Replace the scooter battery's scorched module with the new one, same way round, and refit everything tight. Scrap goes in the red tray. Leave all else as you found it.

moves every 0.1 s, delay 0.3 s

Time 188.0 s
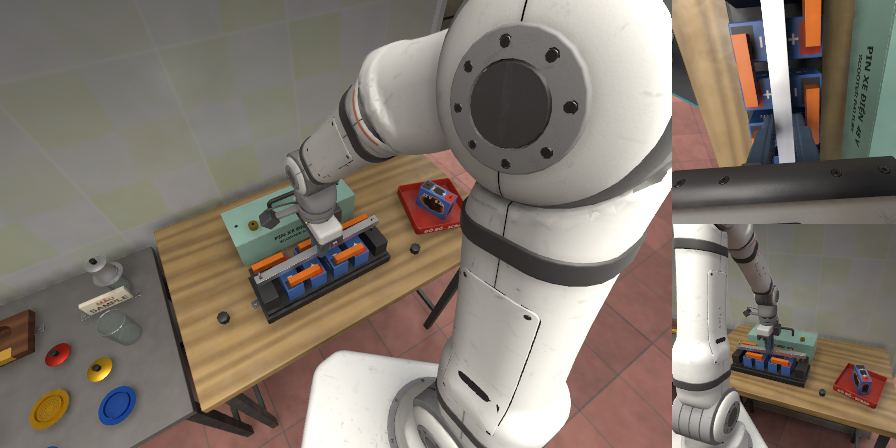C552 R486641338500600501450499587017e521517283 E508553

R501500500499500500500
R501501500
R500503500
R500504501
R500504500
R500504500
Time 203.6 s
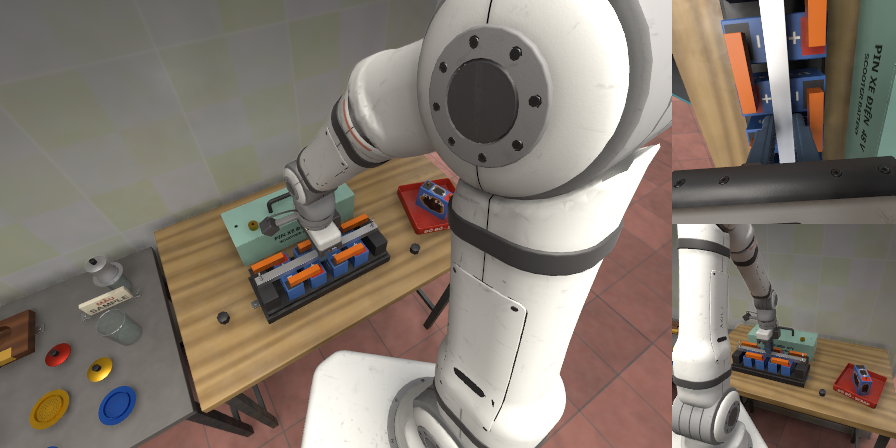C552 R486645338502600503451499587017e519518285 E508553

hold
R499502499
hold
R499501499
R498502499
hold
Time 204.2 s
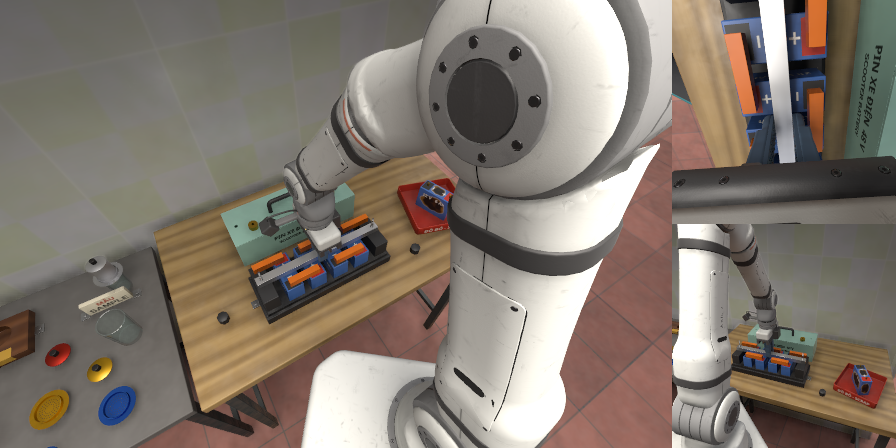C552 R486645338502600502450499587017e519518285 E508553

R497502500
R496502499
R495502499
R494502500
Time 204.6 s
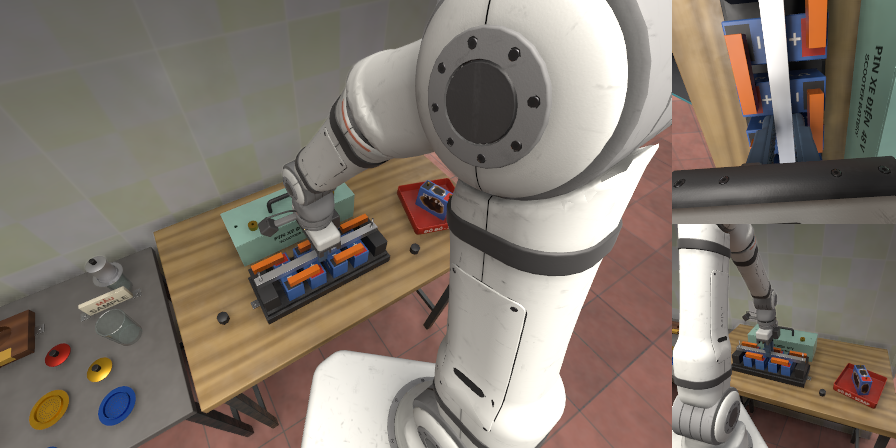C552 R485645338502600502450499587017e519518285 E508553

R495501500
R498501501
R500502501
R503501502
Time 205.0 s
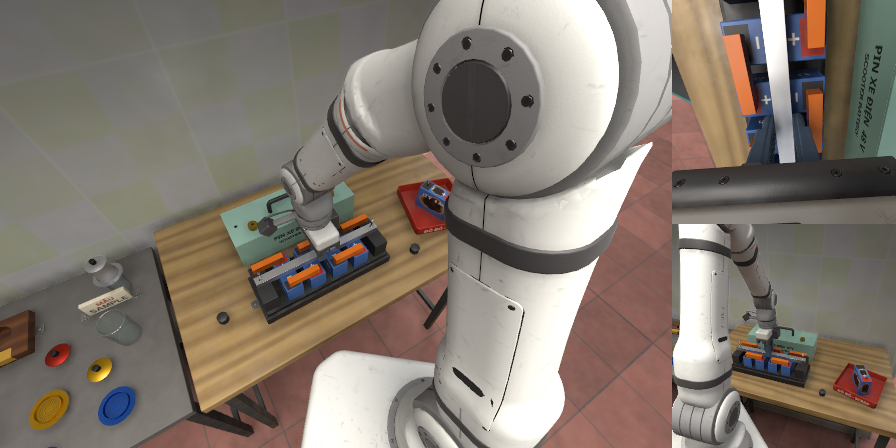C552 R485645338503600502451500587017e518518285 E508553

R504502502
R503502501
R503502500
R502501500
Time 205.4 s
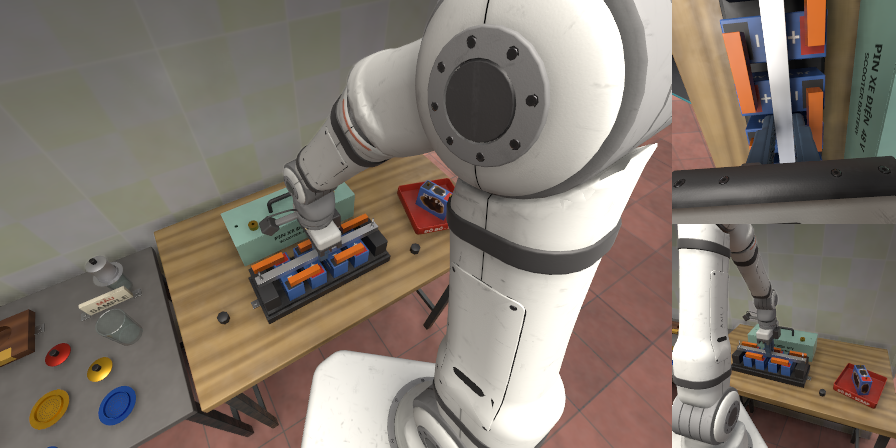C552 R486645339502600502451499587018e519518285 E508553

R500500499
R499499499
R498498499
R498499499
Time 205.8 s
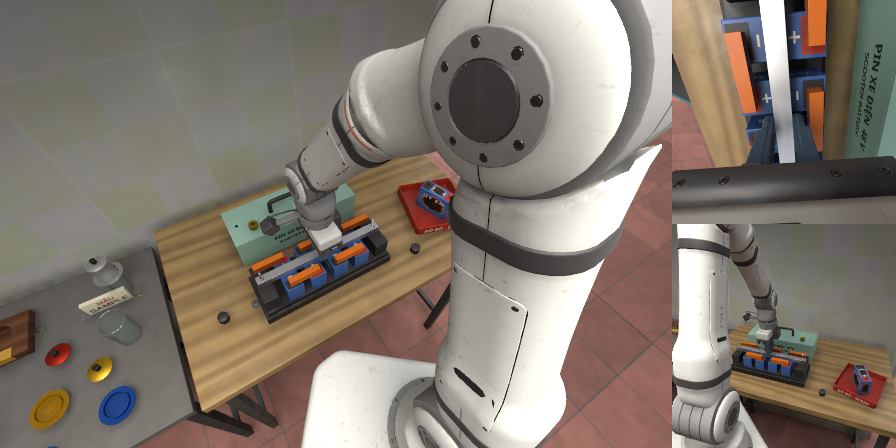C552 R486645338502600502451499587017e519518285 E508553

R498501500
R498502499
R499502499
hold
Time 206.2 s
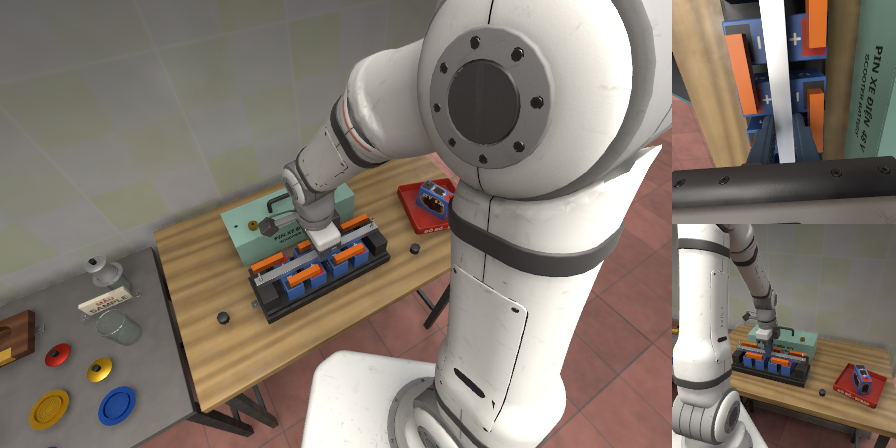C552 R485645338502600502450499587017e519518285 E508553

R500502500
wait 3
R500503500499500501500
R500505500498500502500
R499506499
R500499500500500500500
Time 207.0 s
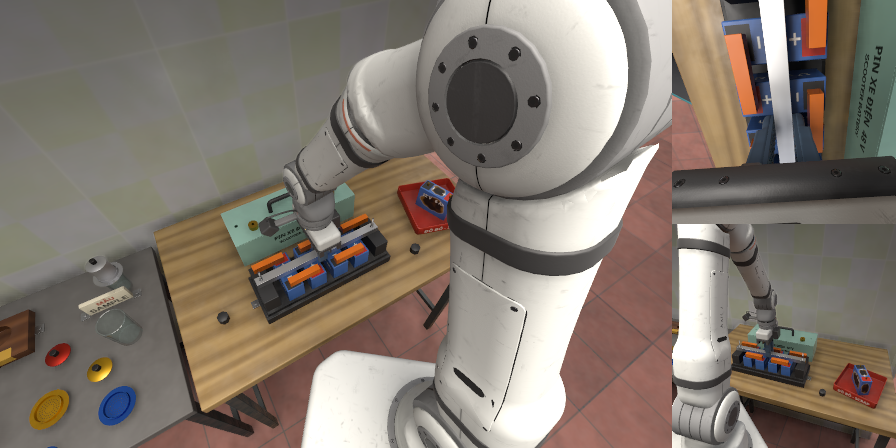C552 R486645338502600502450499587017e519518285 E508553

R500499500500500501500
hold
hold
hold
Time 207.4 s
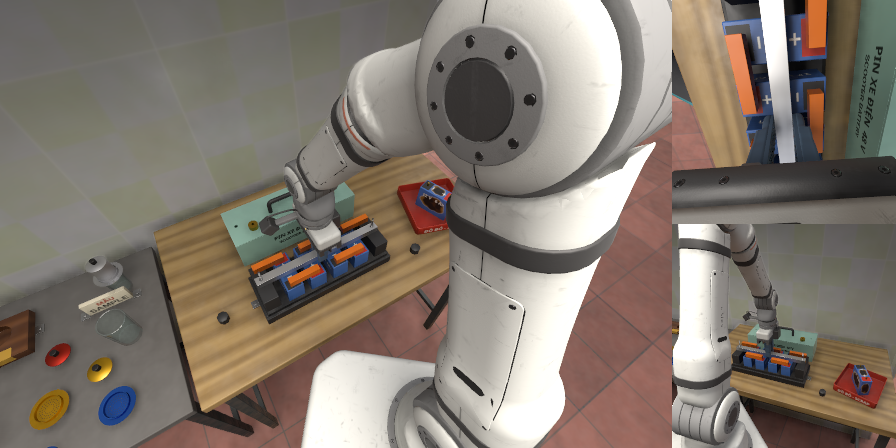C552 R486645338502600501450500587017e519518285 E508553

hold
R499499499498500501510
R499499499497500502506
R500494499
R500487499
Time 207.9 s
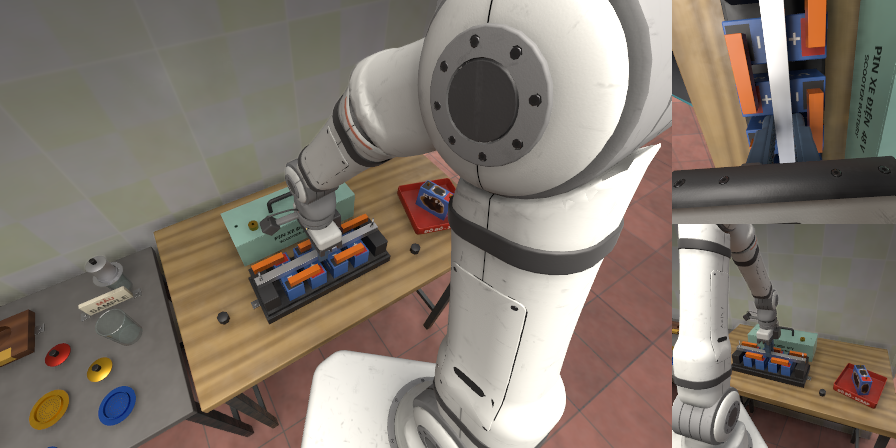C552 R486645338501600501450499587017e519518285 E508553

R500477501
R501472505500498500513
R502471519500493500500
R504475533499489500500
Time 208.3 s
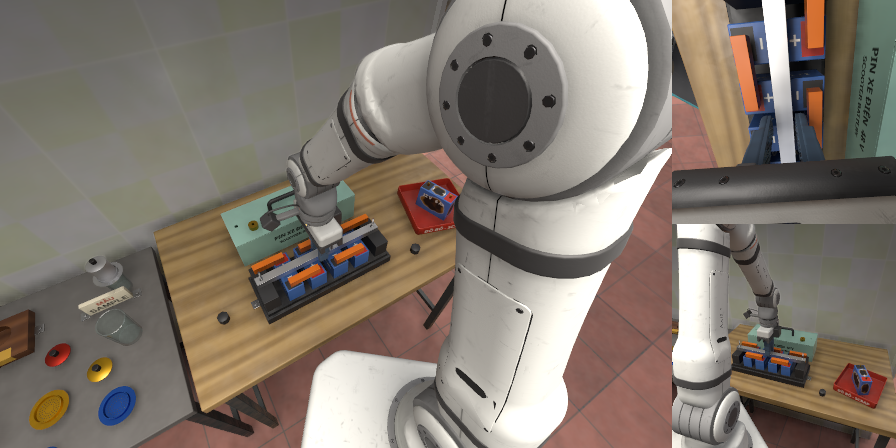C552 R485642338499600499450501587023e521517284 E508553

R505482545499486500500
R506489551500484500500
R507493554501483500500
R507497553501483499500
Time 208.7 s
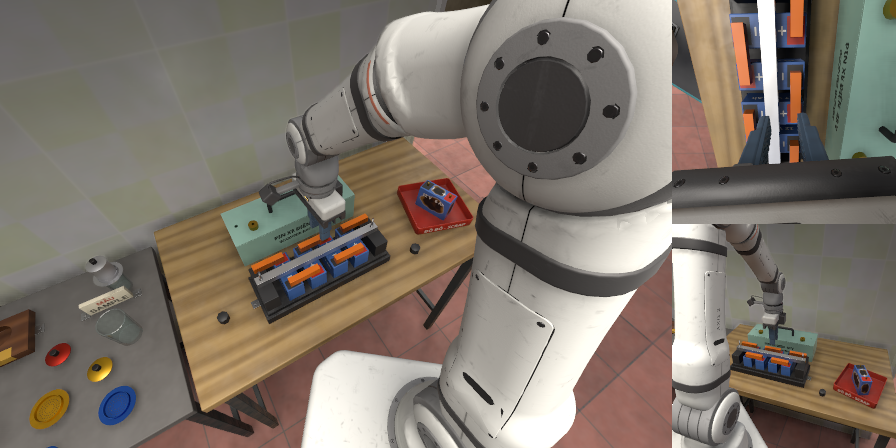C552 R486630346499600498443501582032e523517282 E508553

R506506547500484499500
R504514539500485500500
R503516524501487500500
R502514510501491500500
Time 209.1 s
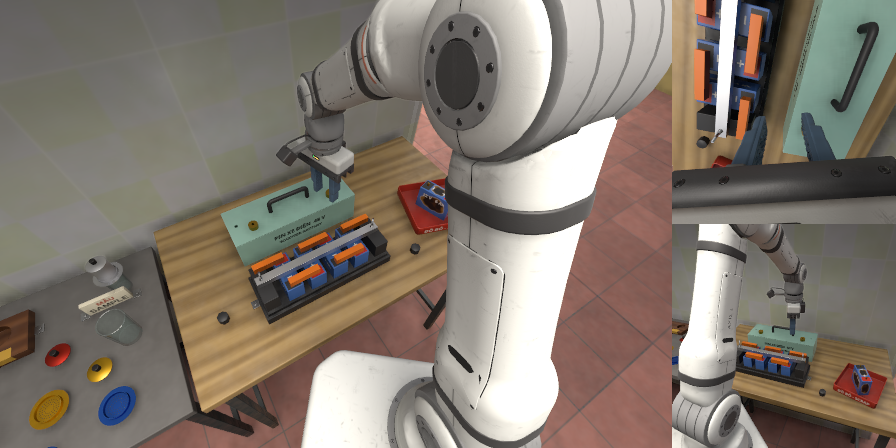C552 R489627368500600498424501565036e520521296 E508553

R500508502501495500500
hold
R499500499500500500500
hold
